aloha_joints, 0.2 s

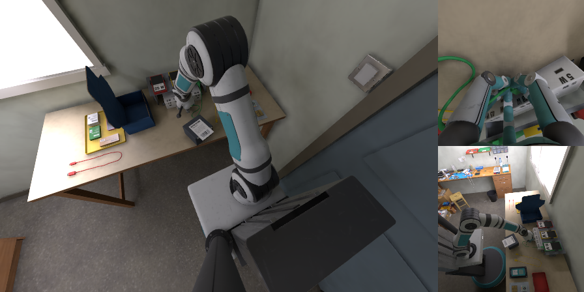R joints -8 29 112 -28 14 39, 664 60 874, 46 -5 -89, 88 -8 46, 13, tips 0 -11 143, 8 -4 141, 13 8 144, -14 8 144, -8 -4 141. Torso joints 631. Base. Camera -1 159 1558, 42 -21 -89, -44 -90 0
[-0.142, 0.512, 1.947, -0.489, 0.237, 0.680, 0.08, 0.000, -0.011, 0.143, 0.008, -0.004, 0.141, 0.013, 0.008, 0.144, -0.014, 0.008, 0.144, -0.008, -0.004, 0.141, 0.631, 0.000, 0.000, 0.000]

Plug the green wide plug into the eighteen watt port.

[-0.138, 0.522, 1.925, -0.471, 0.242, 0.658, 0.00, 0.000, -0.001, 0.137, -0.004, 0.001, 0.134, -0.003, -0.005, 0.132, 0.003, -0.003, 0.133, 0.004, 0.001, 0.133, 0.631, 0.000, 0.000, 0.000]
